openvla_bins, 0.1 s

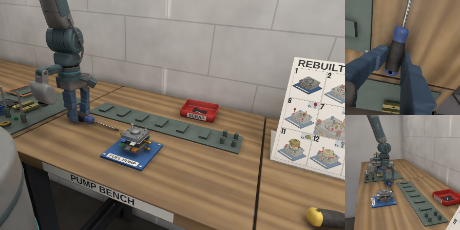R -323 8 755, -8 90 43, -41 37 -83, 32. Base. Camera 372, 7 -90 -43

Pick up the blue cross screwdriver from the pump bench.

128 124 126 128 128 128 64 128 128 128
